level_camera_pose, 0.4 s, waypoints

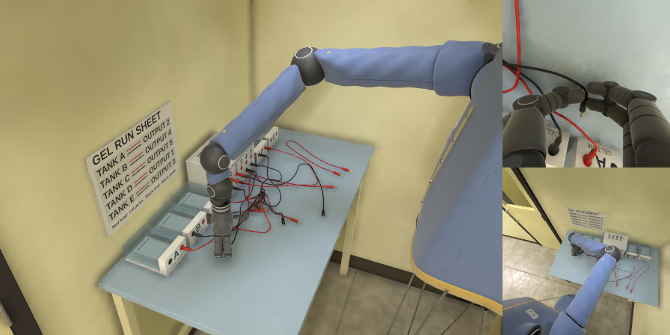R -110 994 997, 0 100 0, -1 0 -100, 2, tips 0 -14 159, 15 9 159, -15 12 160. Base. Camera 1016, -1 55 83, 100 2 0
R472749499500600500499500400002t500500500i500500500m500500500 B500500500

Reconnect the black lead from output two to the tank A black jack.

R473744499500600500499500400000t500502499i500501500m500498499
